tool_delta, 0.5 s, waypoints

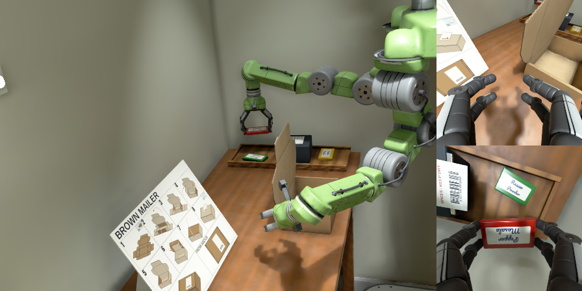R 78 744 1948, 0 100 0, -100 0 4, 90, tips 18 -55 147, 18 51 147, -18 51 147, -18 -54 147. L 85 745 1218, -27 57 77, 94 0 33, 45, tips 19 31 146, 18 -31 146, -18 -31 146, -18 31 147. Base. Camera 1638, -4 38 92, 99 12 0

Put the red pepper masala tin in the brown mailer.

R518471490500501457485t500514500i500478499m500478499r500523500 L500500500500500500499t500500500i500500500m500499500r500500500 B499500500
